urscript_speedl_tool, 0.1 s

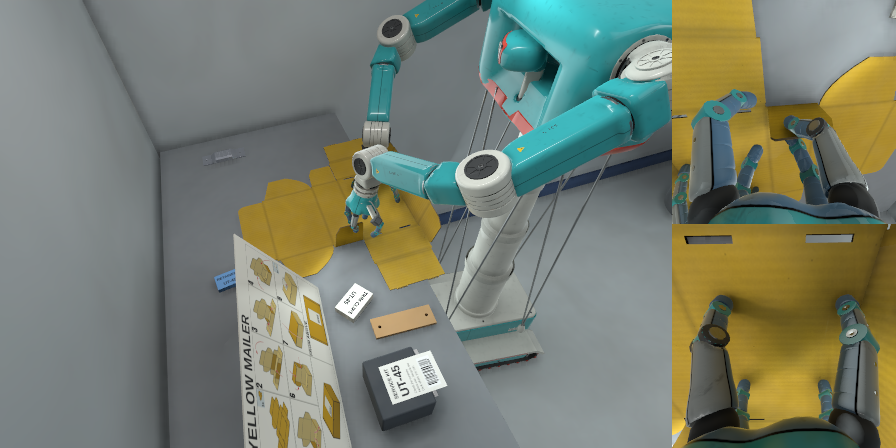R 69 879 893, 0 100 0, 88 0 -48, 126, tips 0 -73 123, 74 0 123, 0 73 122, -73 0 123. L 10 825 713, -17 98 -5, -46 -12 -88, 42, tips 0 9 124, 46 0 123, 0 -46 123, -6 0 122. Base. Camera 891, -4 75 66, 100 6 0

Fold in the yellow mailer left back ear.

speedl(in_tool([0.000, 0.000, 0.000, 0.00, 0.00, 0.00]), a=5) # right
rq_move(17) # right
set_thumb([0.000, 0.000, 0.000]) # right
set_index([-0.010, 0.000, 0.000]) # right
set_middle([0.000, 0.000, 0.000]) # right
set_ring([0.000, 0.000, 0.000]) # right
speedl(in_tool([0.043, -0.025, -0.031, 0.00, 0.00, 0.00]), a=5) # left
rq_move(200) # left
set_thumb([0.000, 0.000, 0.000]) # left
set_index([0.000, 0.000, 0.000]) # left
set_middle([0.000, 0.000, 0.000]) # left
set_ring([0.000, 0.000, 0.000]) # left
set_base([0.000, 0.000, 0.00])
